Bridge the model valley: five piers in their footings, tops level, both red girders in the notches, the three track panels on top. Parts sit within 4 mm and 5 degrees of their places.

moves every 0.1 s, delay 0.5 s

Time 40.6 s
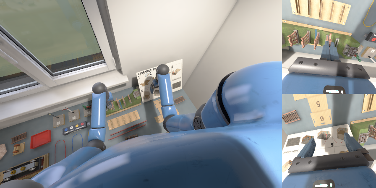C561 R534686360500600500407500464094e544651284 L439692331501600500407500464006e444649252

hold
L501500500
hold
L500501500
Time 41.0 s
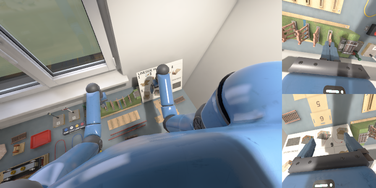C561 R534686359500600500407500464094e544651284 L427702336500600499407500464006e441647257

L500502500
L501504499
L501504500
L500505500
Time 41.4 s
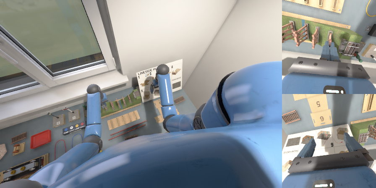C561 R534686360500600500407500464094e544651284 L427704336500600500407500464006e440647257

L500505500
L500506500
L500505500
L500502500
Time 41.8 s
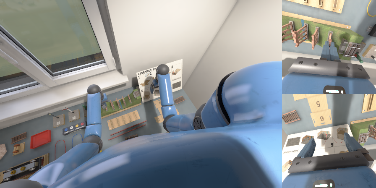C561 R534686359500600500407500464094e544651284 L427705336500600500407500464006e440647257

hold
hold
L500501500500500500515
hold
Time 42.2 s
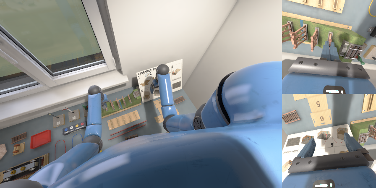C561 R534686360500600500407500464094e544651284 L427708336500600500407500464006e440647257

hold
hold
hold
hold
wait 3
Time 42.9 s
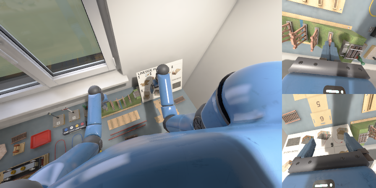C561 R534686360500600500407500464094e544651284 L427708336500600500407500464013e440647257

hold
hold
R495503492500494500460 L500490500
R489507483500488500460 L500482499500501500508
